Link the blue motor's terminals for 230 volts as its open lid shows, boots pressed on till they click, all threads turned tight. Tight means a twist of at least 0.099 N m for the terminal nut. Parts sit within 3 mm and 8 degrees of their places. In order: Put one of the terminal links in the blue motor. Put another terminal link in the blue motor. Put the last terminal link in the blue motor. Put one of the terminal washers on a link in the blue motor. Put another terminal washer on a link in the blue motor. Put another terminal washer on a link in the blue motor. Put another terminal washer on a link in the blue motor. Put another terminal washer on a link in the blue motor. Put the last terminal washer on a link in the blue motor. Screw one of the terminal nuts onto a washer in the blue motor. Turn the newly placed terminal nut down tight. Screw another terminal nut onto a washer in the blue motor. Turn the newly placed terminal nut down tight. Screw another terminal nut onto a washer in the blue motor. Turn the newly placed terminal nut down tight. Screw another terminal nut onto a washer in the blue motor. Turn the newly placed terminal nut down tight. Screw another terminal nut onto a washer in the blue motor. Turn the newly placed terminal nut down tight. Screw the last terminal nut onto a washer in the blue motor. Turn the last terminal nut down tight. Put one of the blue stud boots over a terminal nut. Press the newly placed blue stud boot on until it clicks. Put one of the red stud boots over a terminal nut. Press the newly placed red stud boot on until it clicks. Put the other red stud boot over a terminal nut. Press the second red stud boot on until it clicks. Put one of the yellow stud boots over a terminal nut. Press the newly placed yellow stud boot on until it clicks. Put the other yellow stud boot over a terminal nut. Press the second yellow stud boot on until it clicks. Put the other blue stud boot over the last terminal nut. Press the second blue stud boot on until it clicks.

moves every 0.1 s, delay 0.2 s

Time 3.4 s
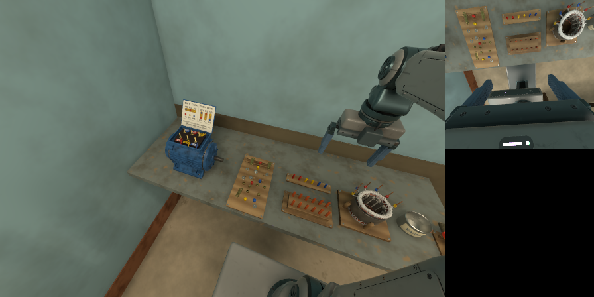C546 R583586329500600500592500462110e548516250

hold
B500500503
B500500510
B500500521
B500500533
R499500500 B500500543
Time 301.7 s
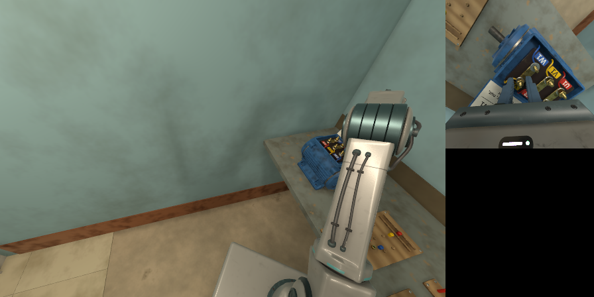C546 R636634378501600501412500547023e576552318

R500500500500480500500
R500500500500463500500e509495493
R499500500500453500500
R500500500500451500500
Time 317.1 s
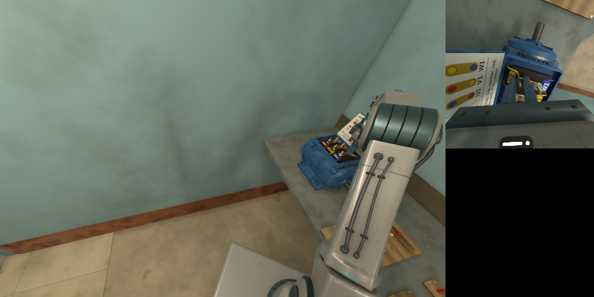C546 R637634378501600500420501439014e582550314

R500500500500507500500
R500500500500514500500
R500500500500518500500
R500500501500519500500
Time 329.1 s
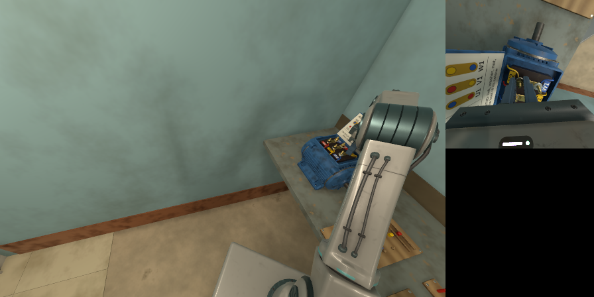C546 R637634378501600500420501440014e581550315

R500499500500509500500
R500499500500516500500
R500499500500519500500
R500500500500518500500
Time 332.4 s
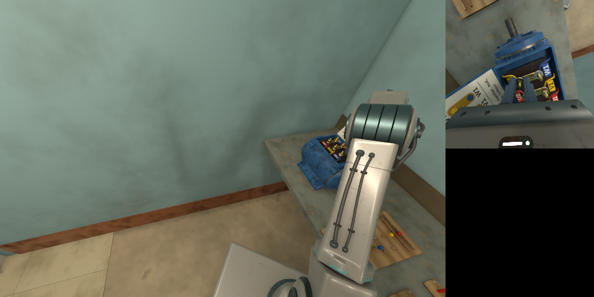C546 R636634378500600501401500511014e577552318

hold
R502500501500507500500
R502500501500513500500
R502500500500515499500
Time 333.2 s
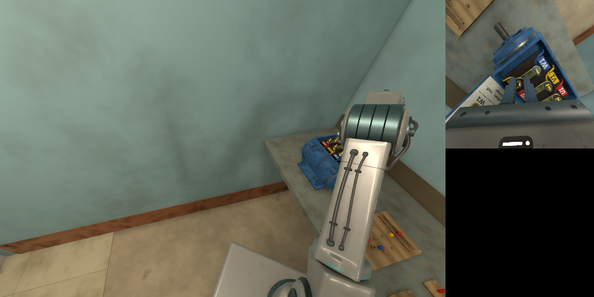C546 R636634378500600500406500534014e576553319

hold
hold
R500500500500500500500
hold
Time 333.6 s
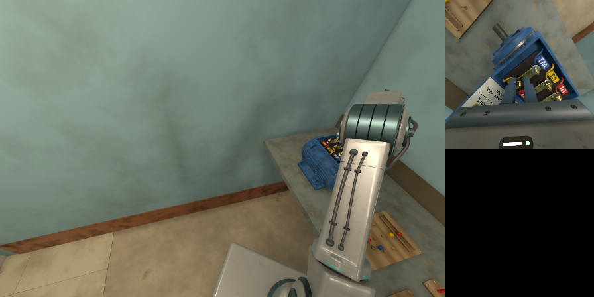C546 R636634378500600500406500535014e575553319

hold
hold
R501500500500500500510
R501500500500500500508
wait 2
R499500500500499500500
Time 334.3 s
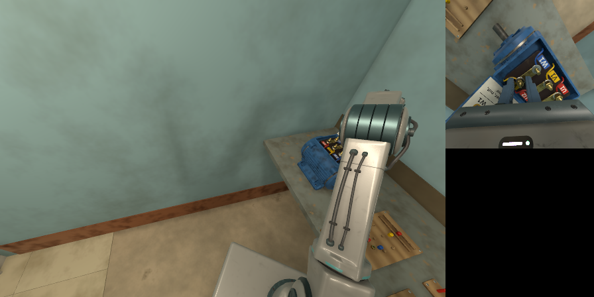C546 R636634378500600500406500535022e576553319

R500500500500484499500
R501499500500466499500
R501499500501454500500
R501499499500451501500
R500500499500451500500
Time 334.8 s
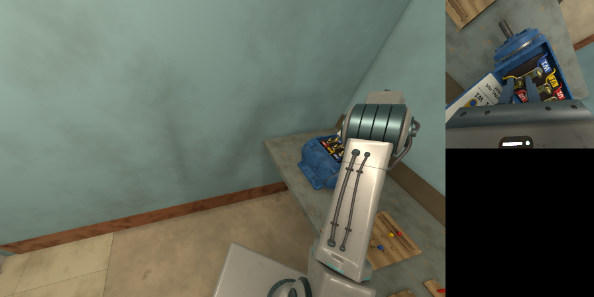C546 R637634378501600500400501496022e577552317

R500500500500452500478
R500500500500467500500
R500500500500485500500
hold
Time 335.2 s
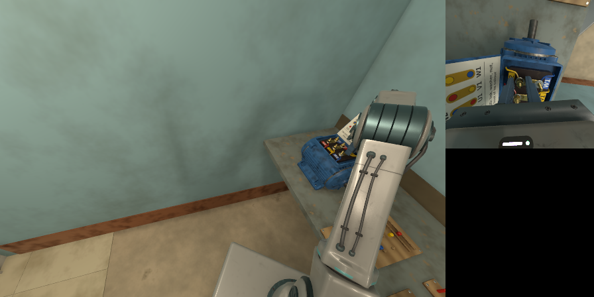C546 R637634378501600500419501441014e581550315

hold
R500500500500506500500
R500500500500513500500
R500500500500518500500
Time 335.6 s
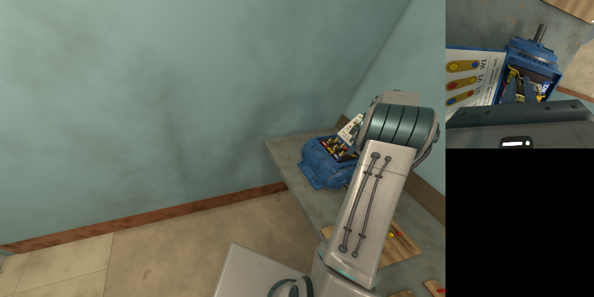C546 R637634378501600500423501437014e581550315

R500500500500519500500
R500500500500518500500
R500500501500518500500
R500500500500518500500
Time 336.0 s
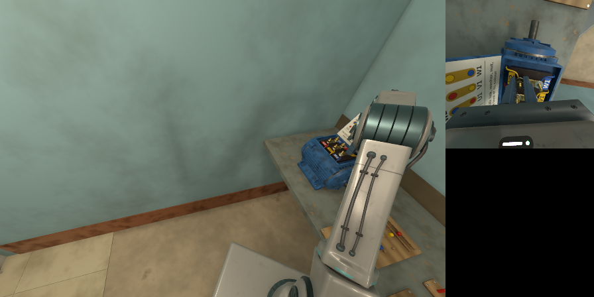C546 R637634378500600500408500460013e579551316

R501500500500518500500
R501500500500519500500
R501500500500519500500
R501500500500515499500
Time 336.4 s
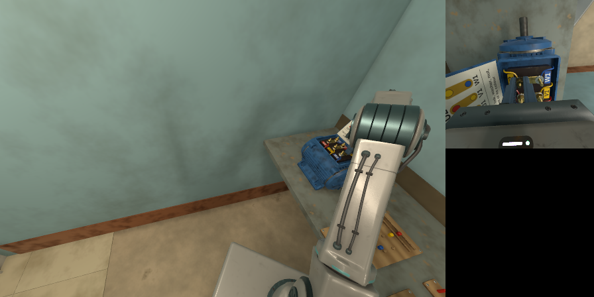C546 R637634378500600500402500481013e578552317

R501500500500510499500
R501500500500508500500
R501500500500507500500
R501500500500506500500
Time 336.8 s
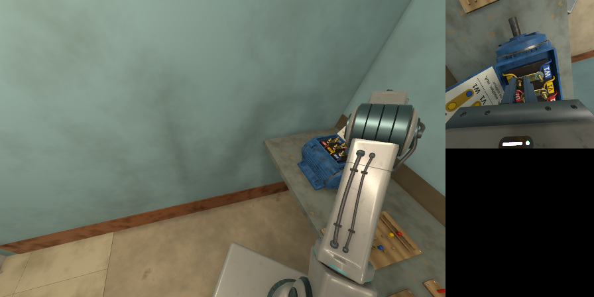C546 R636634378500600500400500500014e577552318

R501500500500507499500
R501500500500510499500
R501500500501515500500
R501500500501518500500
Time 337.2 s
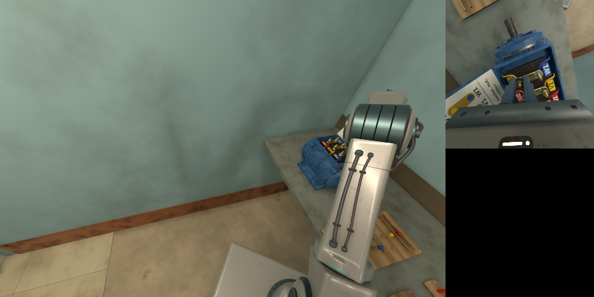C546 R636634378500600500400500510014e576552318

R502500500500518500500
R502500500500513499500
hold
hold
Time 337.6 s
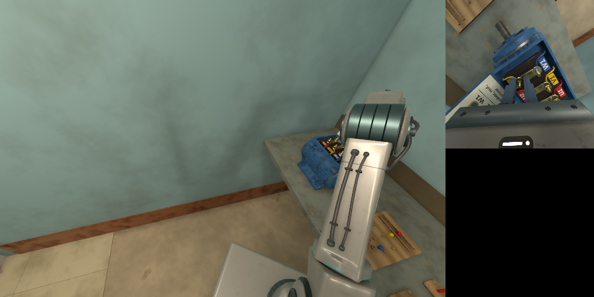C546 R636634378500600500405500532014e575553319

R500500500500500500500
hold
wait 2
R501500500500500500510
R501500500500500500508
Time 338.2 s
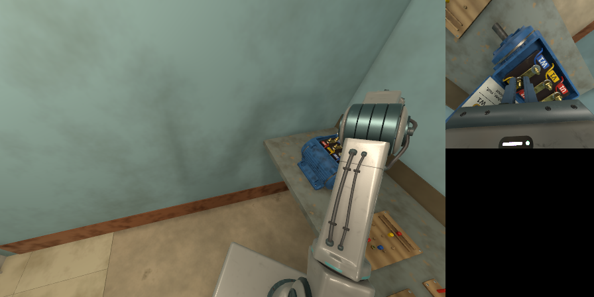C546 R636634378500600501406500535014e575552319

hold
hold
hold
R500500500500488500500
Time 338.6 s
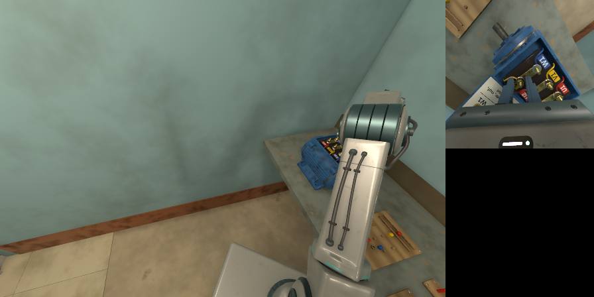C546 R636634378500600501406500535022e575553319

R501500500499470499500
R501499499499458499500
R501499500500455500478
R500499500500465501500
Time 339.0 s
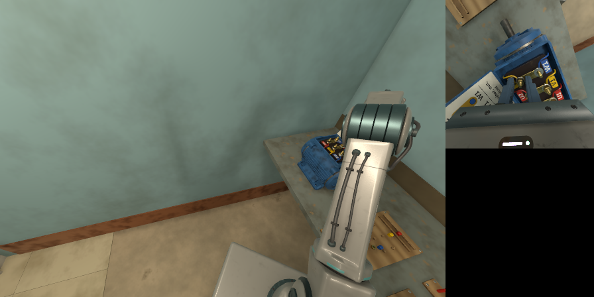C546 R637634378501600500400501501022e577552318

R501500500500483500500
R501500500500496500500
hold
R501500500500504500500
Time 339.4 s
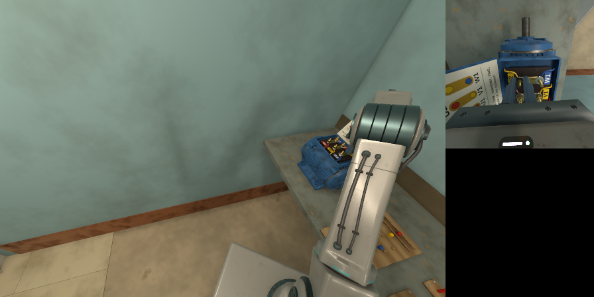C546 R637634378501600500405501470013e579551317

R501500500500511500500
R501500500500512500500
hold
R501500501500503499500
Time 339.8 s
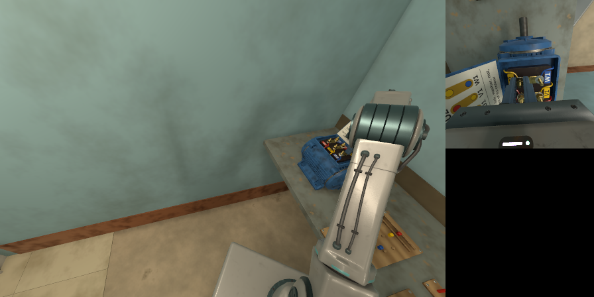C546 R637634378500600500402500479013e578552317

hold
R500500500500500500500
hold
hold
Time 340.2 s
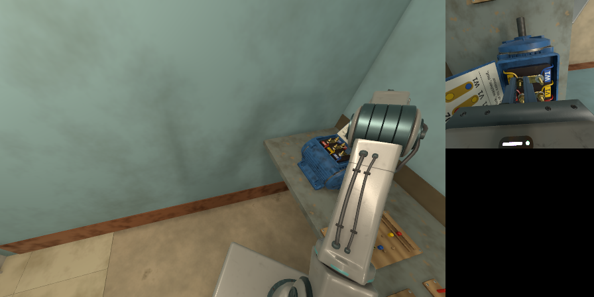C546 R636634378500600500402500480013e578552317

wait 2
R501500500500500500510
hold
R500500500
hold
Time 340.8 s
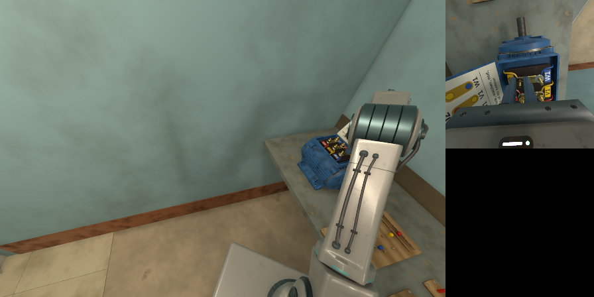C546 R637634378500600500402500480023e578552317

hold
hold
R501493500500502499500
R501485500
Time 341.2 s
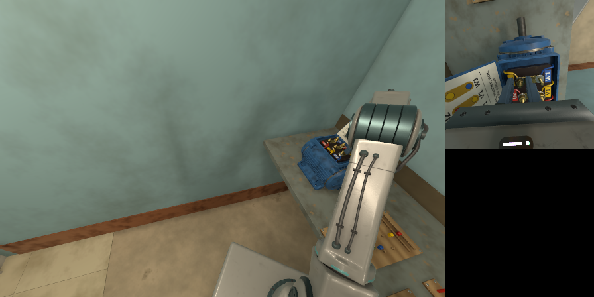C546 R636634378500600499402500481023e578552317

R501474496501498500500
R501470489500493500500
R502478472500487500500
R503494456500481500500
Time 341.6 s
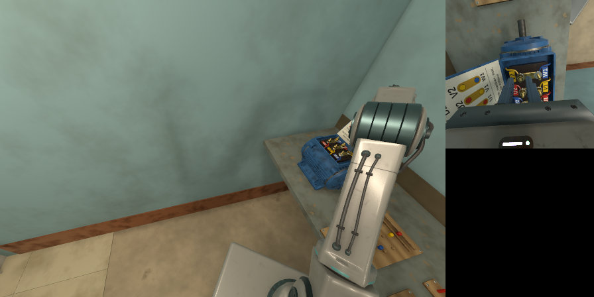C546 R637625376501600500403501478023e577548314

R504508447500475501500
R505515447500470501500
R504520449499466500500
R504522450499462500500
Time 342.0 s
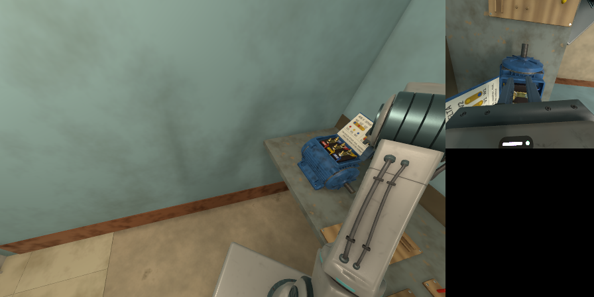C546 R639626357501600500415501447023e577537302

R504524451500459500500
R504526452500457500500
R503527453500456500500
R504528454499455500500
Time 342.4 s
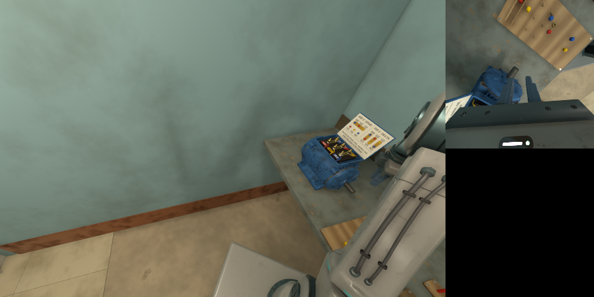C546 R641637334501600501464501407023e580532291

R504531455499455501500
R504533456499455501500
R503534457500457500500
R503536459500460500500
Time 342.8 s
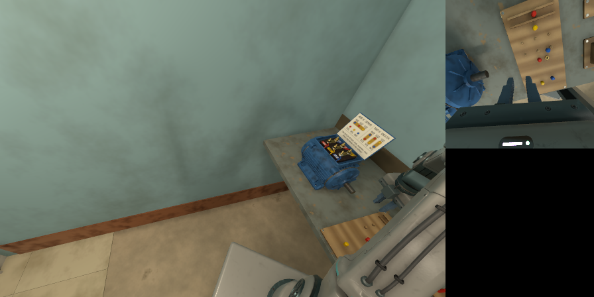C546 R642649318500600500519500402023e587531283

R503538462500463500500
R503540467500467500500
R502537475500472500500
R501533483500477500500
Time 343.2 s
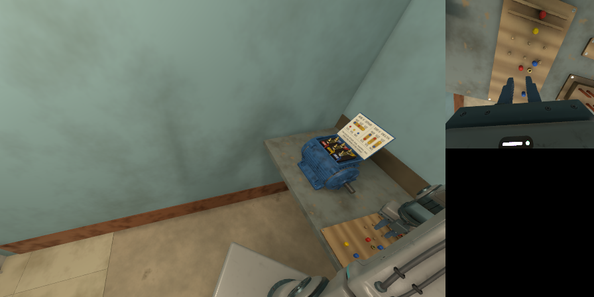C546 R644664302501600500566500425023e598535277

R501525491500484500500
R500518495500490500500
R500509499500495500500
hold
